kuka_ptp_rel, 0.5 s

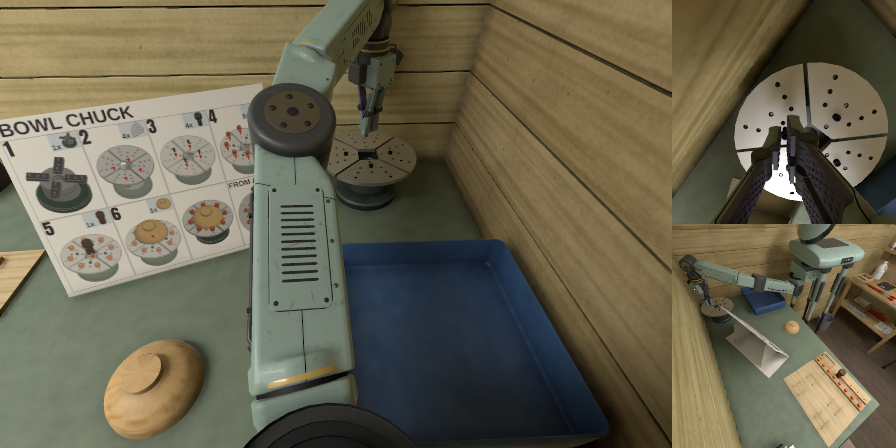R joints -12 112 93 39 73 105 24, 882 -95 1003, 0 -1 -100, -78 -62 1, 6. Torso joints 598. Base. Head -2 45. Camera 237 -3 1330, 71 -2 -71, -3 -100 0

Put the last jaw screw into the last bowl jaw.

PTP_REL {A1 0.08, A2 -0.85, A3 0.55, A4 0.33, A5 0.57, A6 -0.87, A7 -0.55}
GRIP(0.2)
